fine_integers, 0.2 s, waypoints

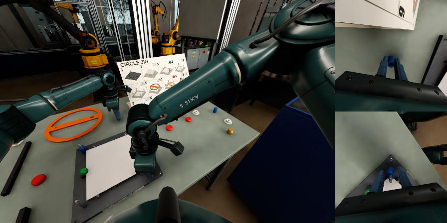R 295 57 887, 0 0 -100, -100 -1 0, 37. L 574 266 876, 0 0 -100, -94 -35 0, 19. Base. Head 0 38. Camera 116 0 1262, 79 0 -61, 0 -100 0
29497,5738,88655,22337,-22078,-94,3657,57402,26580,87611,25764,-17969,-64,1881,0,0,0,15,6622

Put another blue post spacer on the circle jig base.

29597,5738,88955,22443,-22067,-21,3657,57402,26580,87811,25764,-17969,-60,47,3,-11,-4,56,6610
